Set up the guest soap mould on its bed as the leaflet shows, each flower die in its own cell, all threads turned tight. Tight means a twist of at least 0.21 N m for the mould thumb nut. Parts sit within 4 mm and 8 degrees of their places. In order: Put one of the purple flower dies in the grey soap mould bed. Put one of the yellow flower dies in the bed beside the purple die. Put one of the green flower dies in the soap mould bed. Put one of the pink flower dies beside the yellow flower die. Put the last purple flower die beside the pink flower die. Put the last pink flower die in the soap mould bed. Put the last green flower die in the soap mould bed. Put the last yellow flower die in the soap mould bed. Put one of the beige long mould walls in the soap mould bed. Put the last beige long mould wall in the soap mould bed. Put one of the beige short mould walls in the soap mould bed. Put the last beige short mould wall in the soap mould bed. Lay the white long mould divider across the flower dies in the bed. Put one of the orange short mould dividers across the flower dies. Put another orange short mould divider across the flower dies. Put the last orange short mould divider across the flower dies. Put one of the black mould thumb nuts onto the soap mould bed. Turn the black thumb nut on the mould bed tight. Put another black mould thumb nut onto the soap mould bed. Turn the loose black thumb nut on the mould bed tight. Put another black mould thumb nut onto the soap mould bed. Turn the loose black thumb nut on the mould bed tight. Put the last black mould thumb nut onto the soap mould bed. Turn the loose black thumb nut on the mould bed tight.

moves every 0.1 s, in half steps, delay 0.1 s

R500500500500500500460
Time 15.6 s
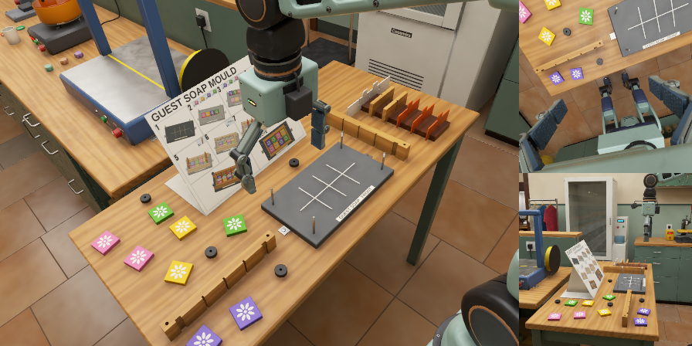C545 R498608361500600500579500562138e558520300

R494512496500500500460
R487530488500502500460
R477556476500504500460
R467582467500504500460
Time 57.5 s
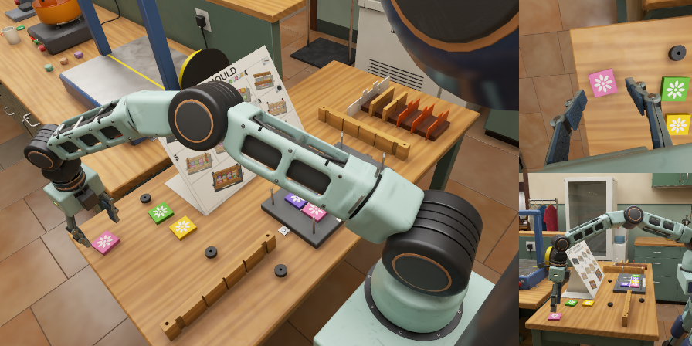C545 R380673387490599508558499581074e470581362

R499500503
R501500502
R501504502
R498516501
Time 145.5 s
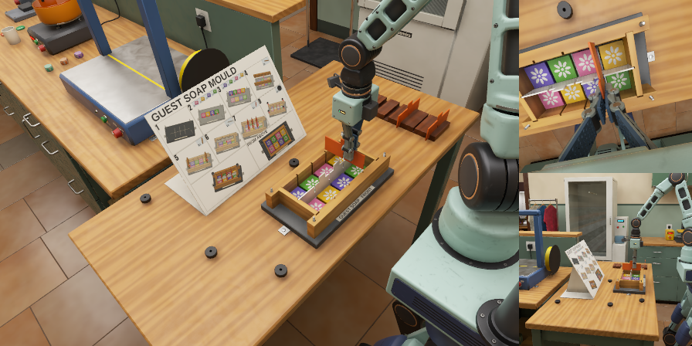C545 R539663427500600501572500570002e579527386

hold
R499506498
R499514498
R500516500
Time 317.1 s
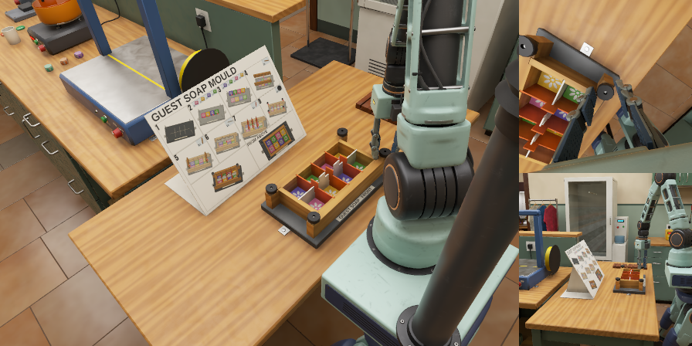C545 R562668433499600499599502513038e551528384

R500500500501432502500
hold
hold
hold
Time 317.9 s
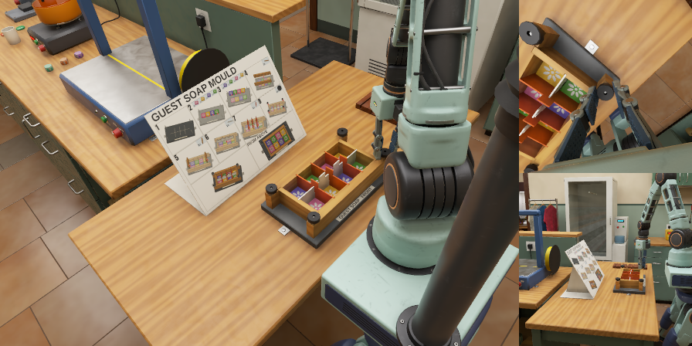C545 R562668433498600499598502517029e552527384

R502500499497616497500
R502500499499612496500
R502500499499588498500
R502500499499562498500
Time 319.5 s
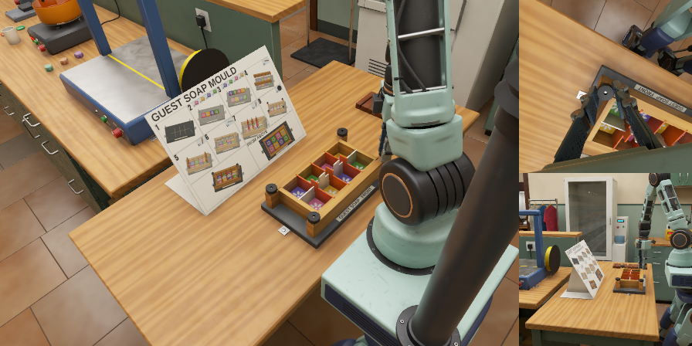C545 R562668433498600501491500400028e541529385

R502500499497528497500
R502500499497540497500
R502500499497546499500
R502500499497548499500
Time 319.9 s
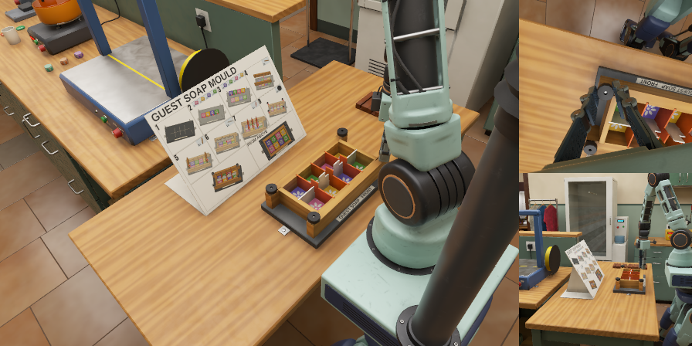C545 R562668433498600501467500406028e539529386

R502500499496548499500e491504505
R502500499496548499500
R504500499497548499500
R504498499497546499500
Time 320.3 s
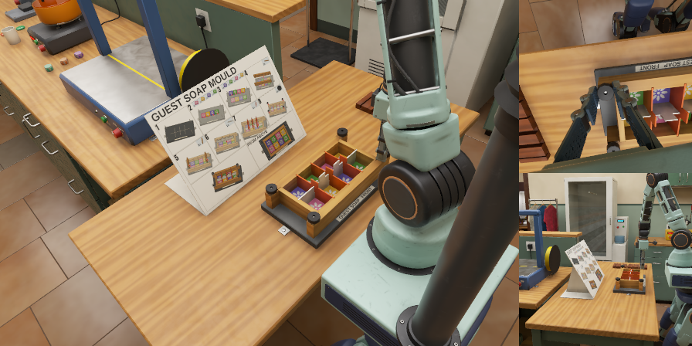C545 R562668433498600500435499424028e537530386

R504498499497546499500
R504498499497548499500
R504498499497546499500
R504498499497544499500
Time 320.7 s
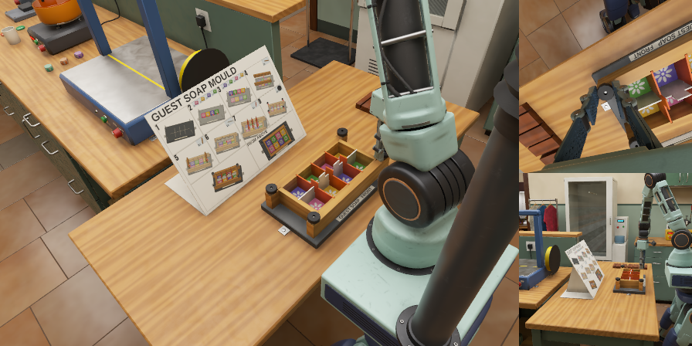C545 R562669433498600500412499452028e533531387

R504498499498528501500
R504498499498510501500
hold
hold
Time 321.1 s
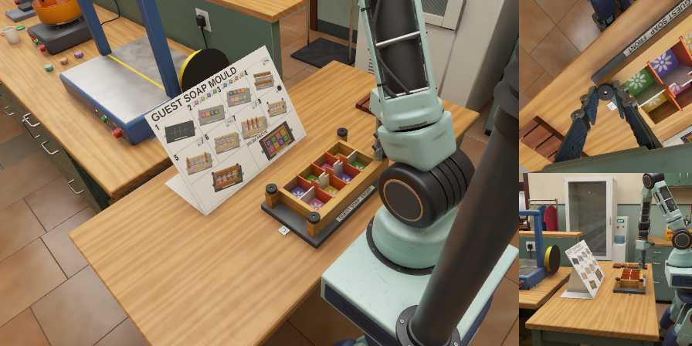C545 R562669433499600500406499467028e531531387

R500500500500500500500
hold
hold
hold
R502500499499450503510
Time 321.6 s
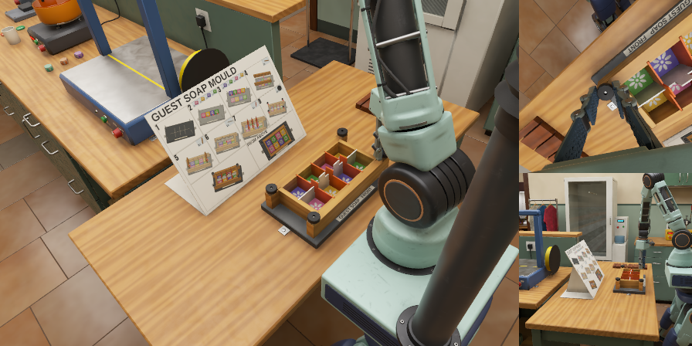C545 R562669433499600500405499468028e531531387

R504500499499400503500
R503500501501382502500
R498500501501384502500
R497500499501382502500
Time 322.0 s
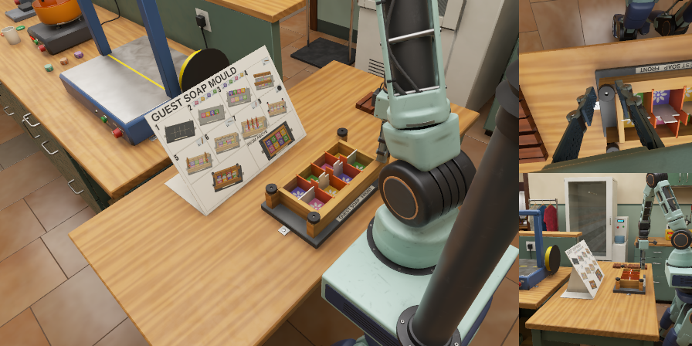C545 R562668433499600499449498414038e536530387

R500500500501382504500
R500500500501384504500
R500500500501394502462
R500500500500456500500
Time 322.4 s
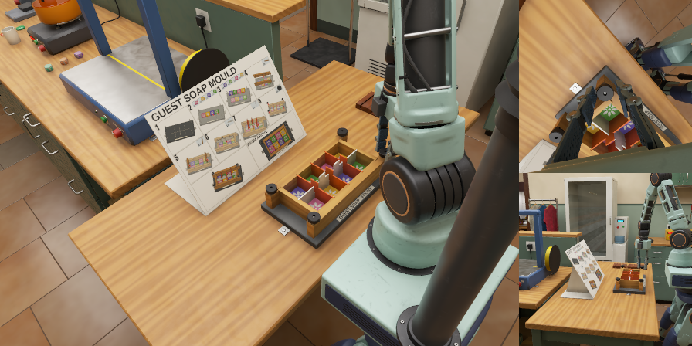C545 R562668433498600499535500406038e543529385

R500500500500518500500
R500500500500548500500
R499500498500554500500
R499500498497554499500
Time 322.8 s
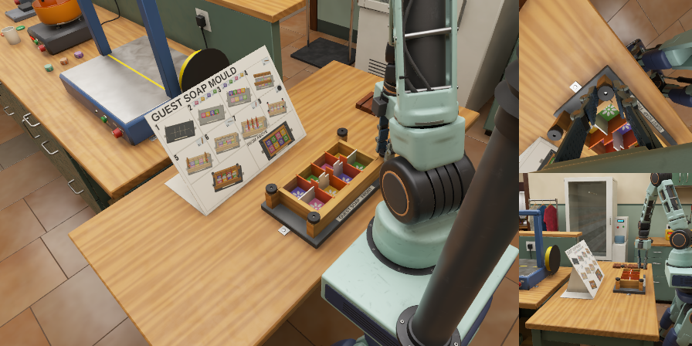C545 R562668433498600500530500404029e544528385

R502500499497550499500
R502500499499540498500
R502500499499526498500
R500500500500488500500
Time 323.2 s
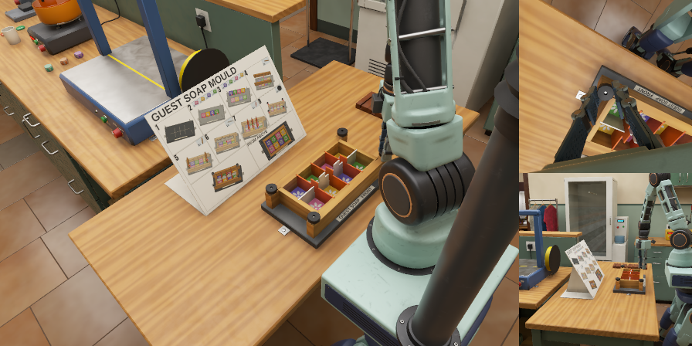C545 R562668433498600500493499400026e541529386

hold
hold
hold
hold
R500500500500524500500
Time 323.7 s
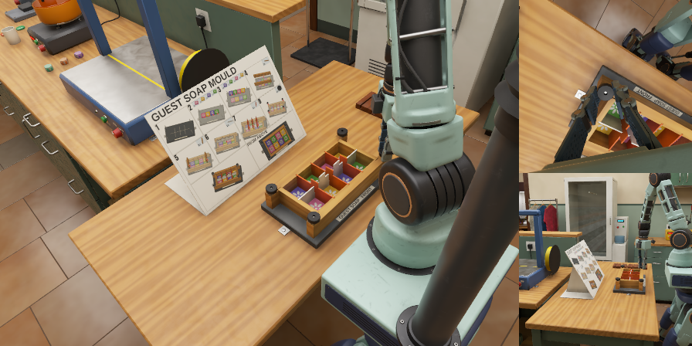C545 R562668433498600500499500400026e541529386

R500500500500544500500
R500500500500534500500
hold
hold
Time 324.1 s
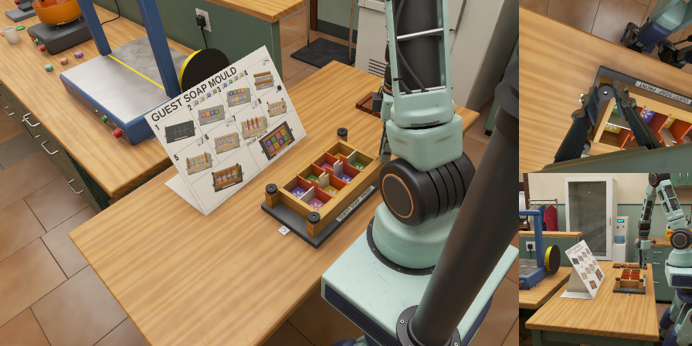C545 R562668433498600500481499402026e540529386

R500500500500504500519
hold
hold
hold
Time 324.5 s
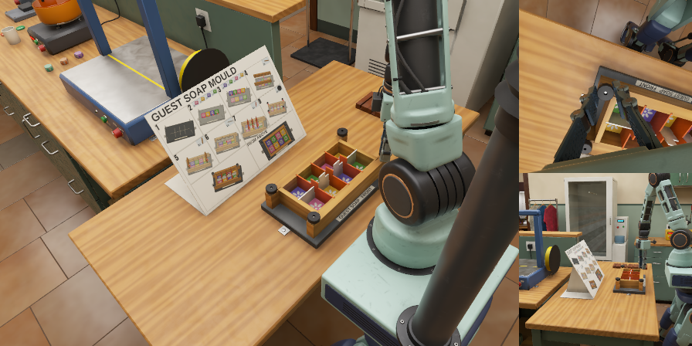C545 R562668433498600500479499402033e540529386

hold
hold
R500496500
R502480499
R500458500
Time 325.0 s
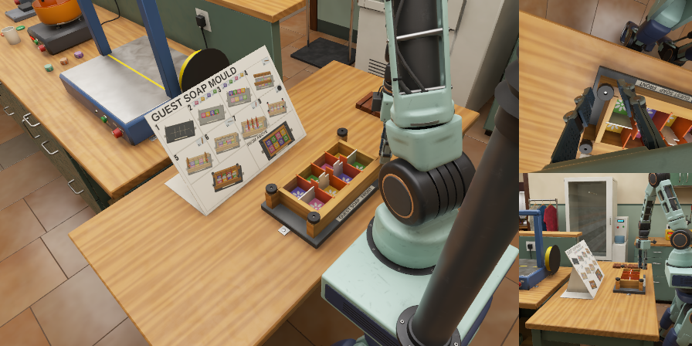C545 R562668433498600500478499402046e540529385

R500432500
R501414502500500500540
R501408502498500501540
R501412502498500501540
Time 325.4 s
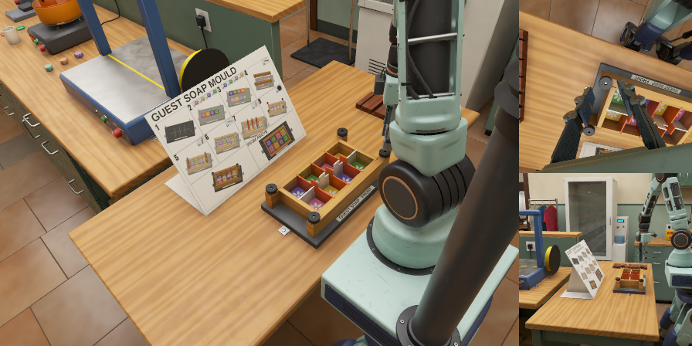C545 R562654433498600500478500402046e543524373

R500434500497500499540
R500456500499500498540
R501478502500500500532
R500494500
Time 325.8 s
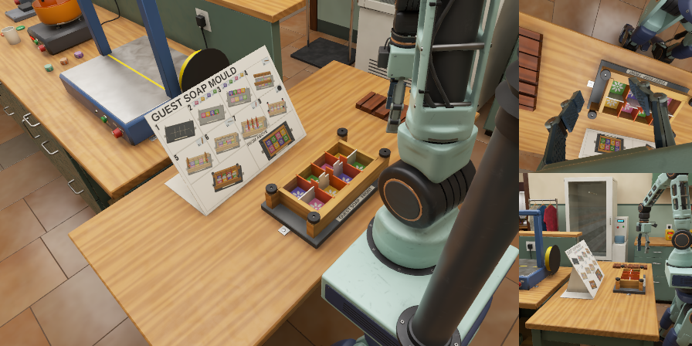C545 R562640433498600500478499402085e549521362

R500500500
hold
hold
hold
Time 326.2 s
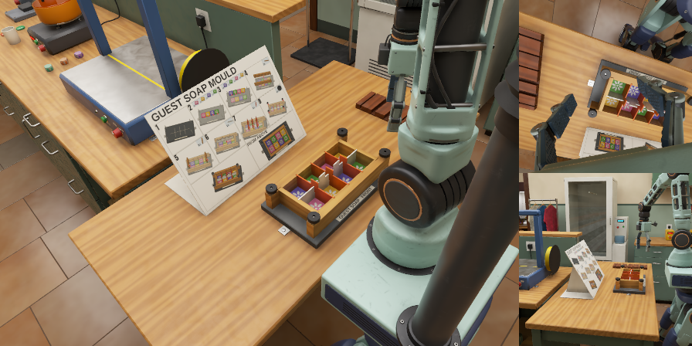C545 R562638433497600500478499402110e549521361

hold
hold
hold
hold
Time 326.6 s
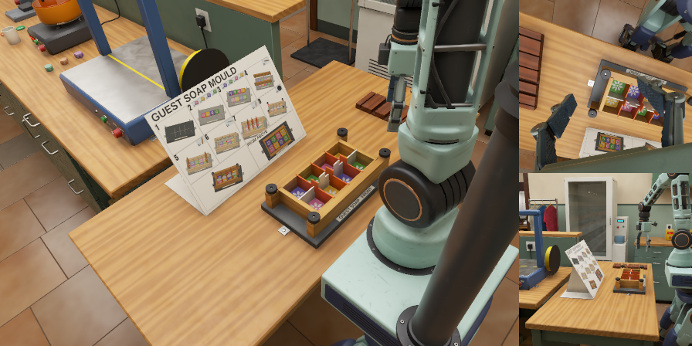C545 R562638433497600500478499402110e549521362

hold
hold
hold
hold
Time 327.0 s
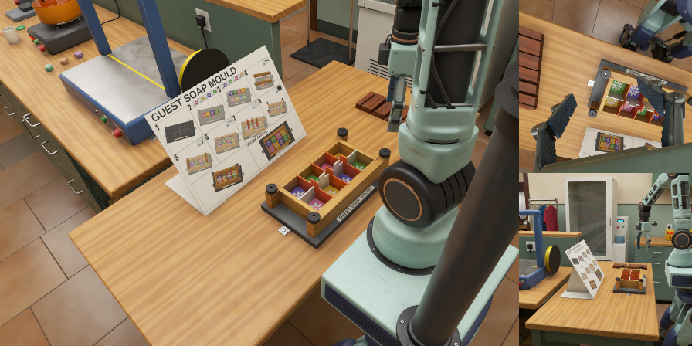C545 R562638433497600500478499402110e549521362

done
